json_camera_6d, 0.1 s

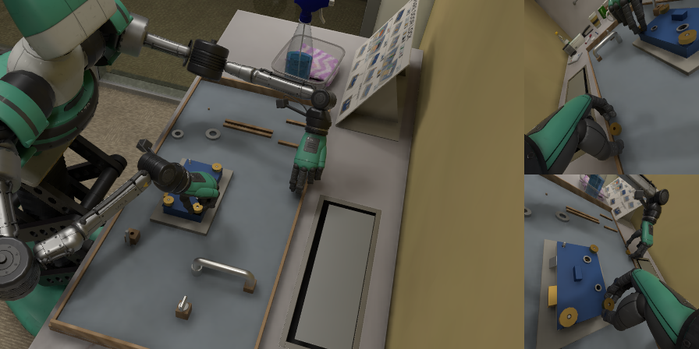R -151 74 1324, -7 69 72, 82 -37 43, 16, tips 15 27 125, 24 58 125, 5 58 126, -10 43 56, -22 42 51. L 97 15 1456, -8 69 72, 26 -68 68, 44, tips 15 -18 124, 24 -77 125, 7 -78 125, -10 -40 66, -21 -39 60. Base. Camera 1838, 8 -69 -72
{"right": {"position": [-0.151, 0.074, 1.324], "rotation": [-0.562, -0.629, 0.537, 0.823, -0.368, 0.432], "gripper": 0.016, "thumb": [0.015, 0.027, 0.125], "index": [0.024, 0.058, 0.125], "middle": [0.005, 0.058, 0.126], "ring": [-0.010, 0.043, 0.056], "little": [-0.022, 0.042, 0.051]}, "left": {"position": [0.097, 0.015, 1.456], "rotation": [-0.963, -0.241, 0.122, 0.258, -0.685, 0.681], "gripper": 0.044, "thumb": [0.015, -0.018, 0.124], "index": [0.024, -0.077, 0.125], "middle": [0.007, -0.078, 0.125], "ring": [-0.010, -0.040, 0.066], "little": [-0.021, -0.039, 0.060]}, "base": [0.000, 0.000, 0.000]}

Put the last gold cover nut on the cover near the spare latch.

{"right": {"position": [-0.150, 0.074, 1.323], "rotation": [-0.564, -0.628, 0.536, 0.822, -0.368, 0.434], "gripper": 0.001, "thumb": [0.016, 0.046, 0.119], "index": [0.022, 0.048, 0.122], "middle": [0.005, 0.049, 0.122], "ring": [-0.010, 0.042, 0.056], "little": [-0.021, 0.041, 0.051]}, "left": {"position": [0.097, 0.020, 1.461], "rotation": [-0.963, -0.241, 0.122, 0.258, -0.685, 0.681], "gripper": 0.037, "thumb": [0.015, -0.020, 0.124], "index": [0.024, -0.072, 0.125], "middle": [0.007, -0.074, 0.125], "ring": [-0.010, -0.041, 0.066], "little": [-0.021, -0.039, 0.060]}, "base": [0.000, 0.000, 0.000]}
